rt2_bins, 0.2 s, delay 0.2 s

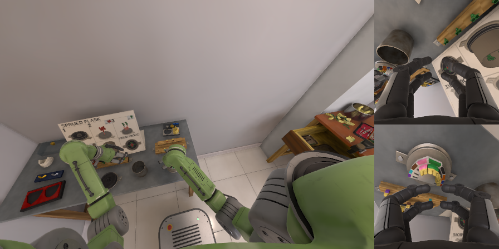R 446 18 57, 38 18 -91, -43 90 0, 19, tips 19 -18 131, 18 17 131, -18 14 130, -18 -14 130. L 510 274 122, 32 -32 -89, 76 65 4, 19, tips 18 18 146, 18 -17 146, -18 -18 146, -18 18 146. Base. Camera 106 -17 783, 62 -15 -77, -23 -97 0

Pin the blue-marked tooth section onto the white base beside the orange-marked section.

0 141 121 130 127 127 157 215 128 128 128 128 128 128 128 128 128 128 128 128 128 128 128 128 128 128 216 128 128 128 128 128 128 128 128 128 128 128 128 128 128 128
